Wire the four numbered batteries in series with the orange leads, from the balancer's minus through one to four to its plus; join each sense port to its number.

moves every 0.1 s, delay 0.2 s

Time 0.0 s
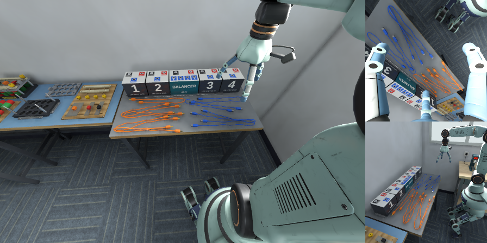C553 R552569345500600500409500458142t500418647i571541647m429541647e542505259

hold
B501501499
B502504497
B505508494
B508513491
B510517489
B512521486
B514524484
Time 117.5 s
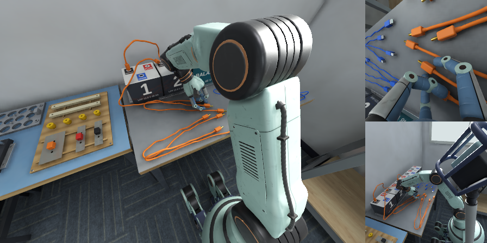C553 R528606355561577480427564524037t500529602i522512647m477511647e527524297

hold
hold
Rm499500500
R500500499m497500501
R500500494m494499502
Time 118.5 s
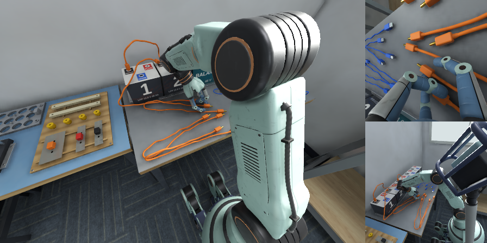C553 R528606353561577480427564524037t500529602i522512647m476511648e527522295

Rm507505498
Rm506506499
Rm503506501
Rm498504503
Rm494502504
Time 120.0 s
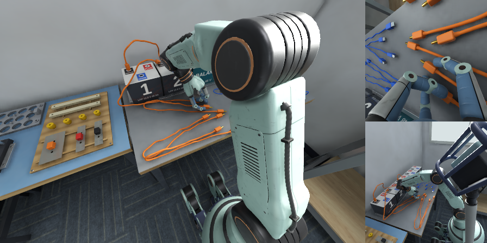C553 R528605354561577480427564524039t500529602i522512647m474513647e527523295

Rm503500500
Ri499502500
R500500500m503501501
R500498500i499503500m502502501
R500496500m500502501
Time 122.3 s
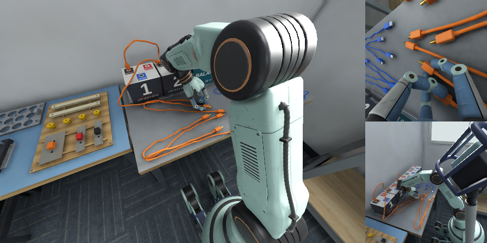C553 R528606354561577480427564524026t500528602i515509647m485508647e527523296

Ri485494494m516496494
Ri485497494m516498494
hold
hold
R499486501
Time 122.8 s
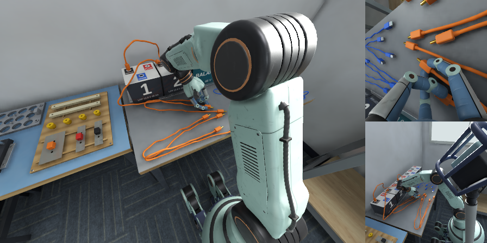C553 R528606354561577480427564524022t500528602i513503648m486503649e527523296

R498473503502500500500
R497471503511500500500
R496474503520501501500
R495476504524502501500
R494478506525502502500
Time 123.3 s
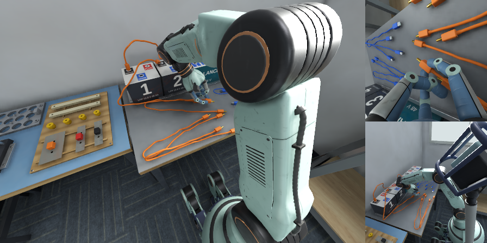C553 R527596355561579489427561531021t500528602i513503648m486503649e529520292

R493479508526502503500
R492478508525503503500
R491479510525504504500
R490480512525505506500
R489481513524506507500
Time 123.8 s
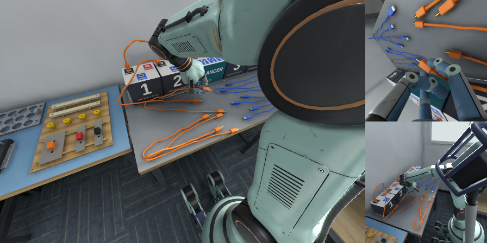C553 R523584360557579524427535559022t500529602i513503648m486504649e535511277

R488482514524506508500
R488483515523507509500
R488483516522508510500
R486484518521509511500
R486485519520509512500
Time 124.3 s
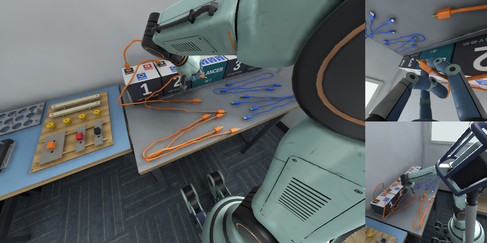C553 R517574367551571548432499574022t500528602i514502648m487504649e538509271

R486486520519510514500
R485487520518511515500
R484488521517511516500
R484489522516511518500
R485491521513510519500
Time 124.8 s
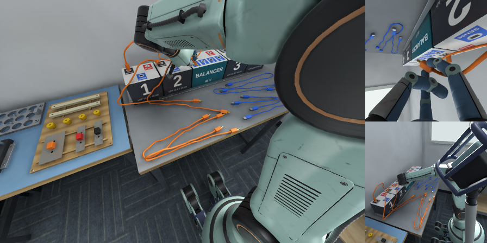C553 R508565379546561565456452576022t500529602i514501648m487505649e536510274

R485491522512510520500
R485493523511510521500
R485494523510510522500
R486496523509510522500
R486499523507509523500
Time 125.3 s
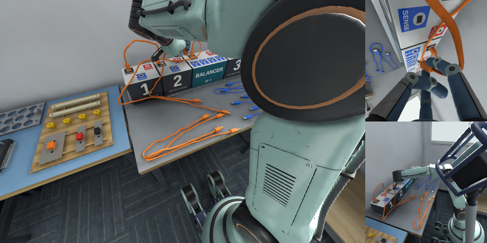C553 R499561392537561570494426567022t500529602i514500648m488506649e531513279

R487503523506507522500
R488507524505506520500
R491513521503503513500
R494517516
R497512508
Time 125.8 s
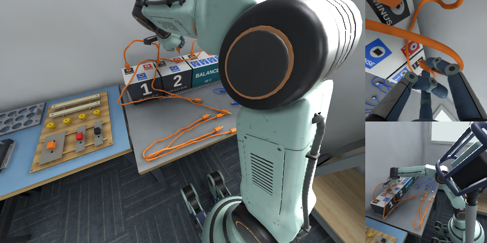C553 R492562405522565573534425557022t500529602i514500648m488506649e528517287

R500504502501500500500
hold
hold
hold
hold
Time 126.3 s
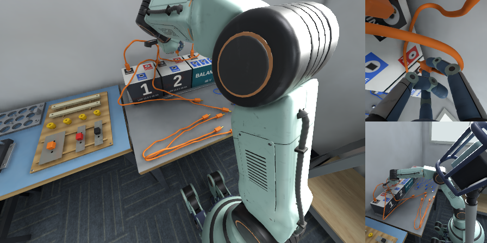C553 R491566407521565573535425556022t500529602i514500648m488506649e526519290

hold
R500502500500500504500
R501504500501500509500
R502504499501500510500
R502504499501500510500
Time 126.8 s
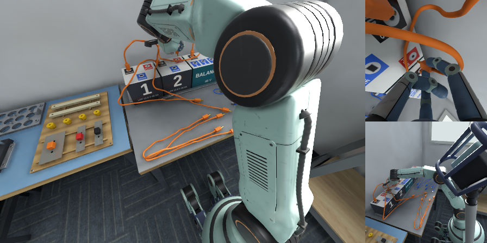C553 R491567408518565574538426556022t500529602i514500648m488506649e527519289

R502505500501500511500
R502505500501500510500
R501506499500500506500
R500507500
R500506500
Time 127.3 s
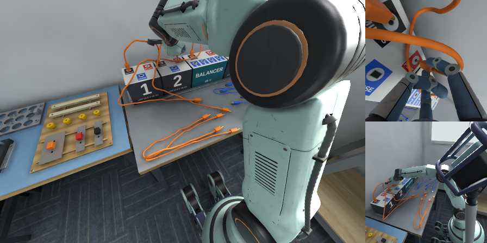C553 R491569407507566575550433554022t500529602i514500648m488506649e531516286

R500505500
hold
hold
hold
R500505500
